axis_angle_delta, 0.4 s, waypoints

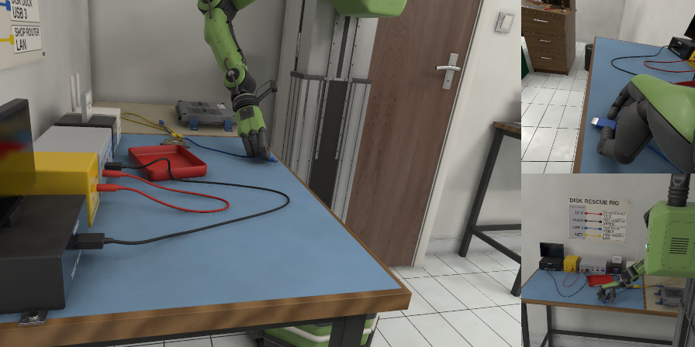R 283 -352 2, 22 35 -91, 93 -37 8, 5, tips 18 32 107, 18 61 108, 6 43 74, -10 40 66. Base. Camera 1098 -663 268, -89 32 -33, 31 95 10

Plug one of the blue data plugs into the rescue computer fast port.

position: 0.3 0.1 -0.5; rotation: -0.91 -0.32 0.27 2.1; gripper: 0.7; thumb: 0.0 0.0 0.0; index: 0.0 0.2 0.0; middle: 0.0 0.0 0.0; ring: 0.0 0.0 0.0
